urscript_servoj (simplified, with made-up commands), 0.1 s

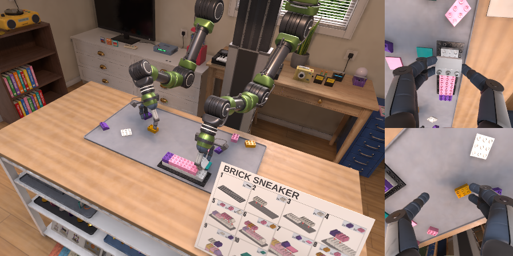R joints 9 27 94 38 -104 123, 607 -244 972, -1 -2 -100, -45 -89 2, 76, tips 0 -47 145, 12 46 146, -12 46 146. L joints -14 38 72 -8 -73 -168, 712 73 959, -3 0 -100, 100 -3 -3, 41, tips 0 29 144, 12 -29 147, -12 -30 146. Torso joints 622. Base. Camera 1371 286 1662, -73 -30 -61, -43 90 8
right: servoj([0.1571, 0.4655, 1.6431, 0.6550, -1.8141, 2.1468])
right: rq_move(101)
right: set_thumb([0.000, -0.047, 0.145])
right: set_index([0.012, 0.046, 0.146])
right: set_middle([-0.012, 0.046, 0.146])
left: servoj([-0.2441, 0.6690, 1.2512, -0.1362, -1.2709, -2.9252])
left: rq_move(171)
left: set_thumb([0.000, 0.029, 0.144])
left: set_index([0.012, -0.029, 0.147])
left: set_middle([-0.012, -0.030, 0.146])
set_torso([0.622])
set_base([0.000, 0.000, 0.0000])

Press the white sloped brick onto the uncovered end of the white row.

right: rq_move(99)
right: set_thumb([0.000, -0.048, 0.145])
right: set_index([0.012, 0.047, 0.146])
right: set_middle([-0.012, 0.047, 0.146])
left: servoj([-0.2436, 0.6583, 1.2167, -0.1382, -1.2254, -2.9190])
left: rq_move(201)
left: set_thumb([0.000, 0.005, 0.137])
left: set_index([0.012, -0.007, 0.141])
left: set_middle([-0.012, -0.009, 0.141])
set_base([0.000, 0.000, 0.0001])
